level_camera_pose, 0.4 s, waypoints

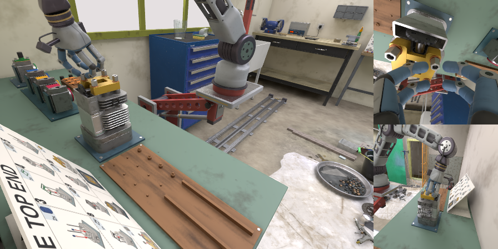R -295 204 592, 12 95 28, -93 1 37, 21, tips 18 -18 131, 18 19 131, -18 19 130, -18 -18 131. Camera 445, 4 53 85, 100 -7 0
R426551398512595528407501537021t500500500i500500500m500500500r500500500

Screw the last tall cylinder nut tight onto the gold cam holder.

R427553398512595528407500537021t500499500
